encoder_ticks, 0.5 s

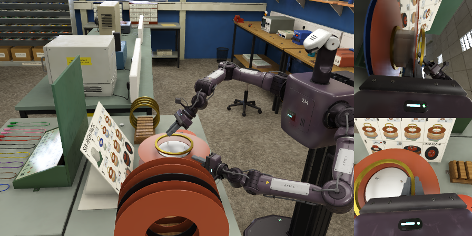R joints 98 52 -97 99 -57 -29 131, 663 -236 991, 71 -3 -71, -4 -100 1, 9. L joints 46 38 -73 93 5 10 145, 600 -50 949, 53 -85 0, 0 -1 100, 2. Torso joints 687. Base. Camera 1022 968 1680, -28 -85 -44, -95 30 2
3159,2636,945,3173,1404,1718,3544,9,2571,2480,1223,3103,2102,2161,3700,2,687,0,0,2048

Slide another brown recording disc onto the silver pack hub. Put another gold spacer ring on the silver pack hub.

3127,2646,936,3174,1455,1708,3518,0,2565,2475,1224,3095,2111,2170,3697,0,687,0,0,2048
